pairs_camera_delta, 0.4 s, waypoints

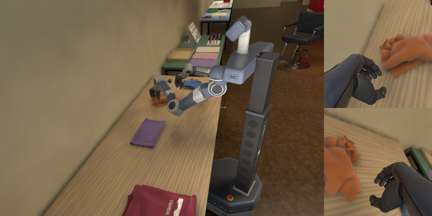R 156 -191 1862, 7 83 55, -57 -42 70, 30, tips 15 25 124, 21 70 125, 4 72 125, -12 72 122, -27 74 109. L -39 -89 1735, 7 83 55, 41 48 -78, 28, tips 15 -26 123, 21 -69 125, 4 -70 125, -13 -71 122, -27 -72 109. Base. Camera 1801, -9 -84 -54

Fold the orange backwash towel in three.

R: position x=-1 y=+12 z=-7 rotation rx=-1.0 ry=+4.2 rz=+1.4 grip=+2 thumb thumb_x=-1 thumb_y=-3 thumb_z=+1 index index_x=+0 index_y=+1 index_z=+1 middle middle_x=+0 middle_y=+1 middle_z=+1 ring ring_x=+0 ring_y=+0 ring_z=+0 little little_x=+0 little_y=-1 little_z=+0 | L: position x=-5 y=+3 z=+7 rotation rx=-0.3 ry=+6.0 rz=+2.6 grip=+3 thumb thumb_x=+0 thumb_y=+3 thumb_z=+0 index index_x=+0 index_y=-1 index_z=+0 middle middle_x=+0 middle_y=+0 middle_z=+0 ring ring_x=+0 ring_y=-1 ring_z=+0 little little_x=+0 little_y=+0 little_z=+0 | base forward=+0 left=+0 turn_left=+0.0
